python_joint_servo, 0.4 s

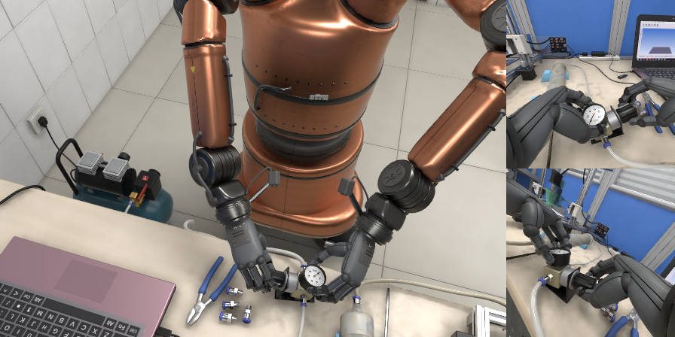R joints -7 82 -5 62 -66 -23 59, 670 65 48, 12 49 -86, 90 31 30, 20, tips 14 26 103, 16 60 105, 3 58 105, -11 54 102. L joints 37 74 36 79 -22 -6 11, 657 137 64, 20 -72 -66, -95 -30 3, 35, tips 12 -18 104, 17 -65 105, 3 -65 105, -10 -60 102. Torso joints 122. Camera 996 131 766, -60 -18 -78, -29 96 0
right.servo_j([-0.113, 1.436, -0.093, 1.076, -1.152, -0.407, 1.038])
right.gripper.move(0.020)
right.move_thumb(0.014, 0.026, 0.103)
right.move_index(0.016, 0.060, 0.105)
right.move_middle(0.003, 0.058, 0.105)
right.move_ring(-0.011, 0.054, 0.102)
left.servo_j([0.648, 1.299, 0.624, 1.386, -0.379, -0.106, 0.188])
left.gripper.move(0.035)
left.move_thumb(0.012, -0.018, 0.104)
left.move_index(0.017, -0.065, 0.105)
left.move_middle(0.003, -0.065, 0.105)
left.move_ring(-0.010, -0.060, 0.102)
torso.move(0.122)

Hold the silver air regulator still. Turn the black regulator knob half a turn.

right.servo_j([-0.032, 1.553, -0.110, 1.044, -0.953, -0.864, 0.540])
right.gripper.move(0.006)
right.move_thumb(0.015, 0.055, 0.090)
right.move_index(0.017, 0.038, 0.097)
right.move_middle(0.004, 0.046, 0.101)
left.servo_j([0.647, 1.304, 0.624, 1.380, -0.379, -0.104, 0.188])
left.gripper.move(0.019)
left.move_thumb(0.015, -0.052, 0.090)
left.move_index(0.017, -0.043, 0.100)
left.move_middle(0.004, -0.054, 0.102)
